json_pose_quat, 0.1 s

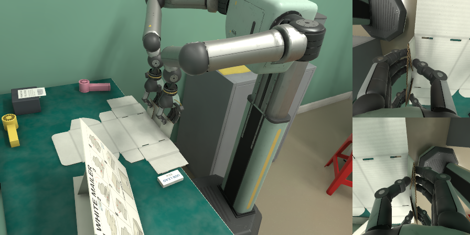R 402 -199 872, 0 -1 -100, -98 -19 0, 5, tips 0 -10 142, 23 13 145, 0 13 146, -23 13 146. L 374 -61 871, -1 -1 -100, 98 19 -1, 7, tips 0 11 144, 23 -13 147, 0 -13 147, -23 -13 146. Base. Camera 771 906 1622, -34 -75 -57, -93 34 12
{"right": {"position": [0.402, -0.199, 0.872], "rotation": [0.005, 0.773, -0.635, 0.003], "gripper": 0.005, "thumb": [0.000, -0.010, 0.142], "index": [0.023, 0.013, 0.145], "middle": [0.000, 0.013, 0.146], "ring": [-0.023, 0.013, 0.146]}, "left": {"position": [0.374, -0.061, 0.871], "rotation": [0.002, -0.638, -0.770, 0.006], "gripper": 0.007, "thumb": [0.000, 0.011, 0.144], "index": [0.023, -0.013, 0.147], "middle": [0.000, -0.013, 0.147], "ring": [-0.023, -0.013, 0.146]}, "base": [0.000, 0.000, 0.000]}

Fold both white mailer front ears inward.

{"right": {"position": [0.405, -0.200, 0.872], "gripper": 0.000, "thumb": [0.000, -0.007, 0.141], "index": [0.023, 0.011, 0.145], "middle": [0.000, 0.011, 0.146], "ring": [-0.023, 0.012, 0.146]}, "left": {"position": [0.375, -0.059, 0.872], "gripper": 0.004, "thumb": [0.000, 0.010, 0.144], "index": [0.023, -0.011, 0.146], "middle": [0.000, -0.012, 0.146], "ring": [-0.023, -0.011, 0.146]}}
